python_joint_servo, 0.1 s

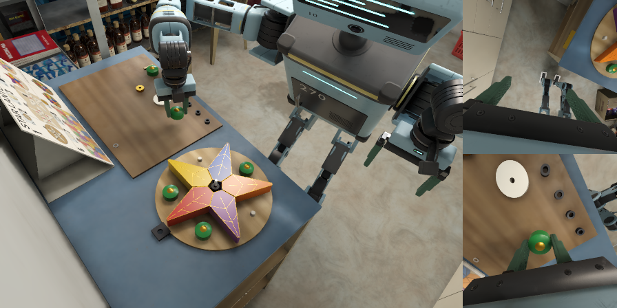R joints 131 74 -94 121 -85 93 -8, 425 -357 66, 0 0 -100, -83 56 0, 43. L joints 157 57 -90 122 -58 104 -111, 377 251 238, 0 0 -100, 0 -100 0, 110. Torso joints 329. Base. Camera 934 151 784, -53 -30 -79, -59 80 9
right.servo_j([2.290, 1.290, -1.640, 2.120, -1.489, 1.618, -0.144])
right.gripper.move(0.043)
left.servo_j([2.735, 1.002, -1.569, 2.131, -1.016, 1.816, -1.941])
left.gripper.move(0.110)
torso.move(0.329)
base.move(0.000, 0.000, 0.000)

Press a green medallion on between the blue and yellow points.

right.servo_j([2.303, 1.105, -1.659, 2.070, -1.474, 1.584, -0.012])
right.gripper.move(0.033)
left.servo_j([2.738, 1.001, -1.567, 2.129, -1.013, 1.818, -1.942])
torso.move(0.327)
